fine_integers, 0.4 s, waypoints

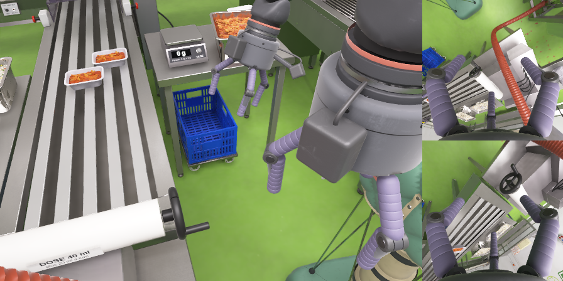R 539 -141 1241, 37 23 -90, 7 96 28, 102. L 528 217 1385, 0 0 -100, 0 100 0, 102. Camera 667 369 1641, -10 -71 -69, -99 17 -3
53950,-14102,124057,1632,27492,3695,10193,52822,21733,138545,-10,-31391,9,10200

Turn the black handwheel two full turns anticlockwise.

55048,-6413,113955,4490,23025,6536,10197,52848,21749,138528,-11,-31407,6,10200
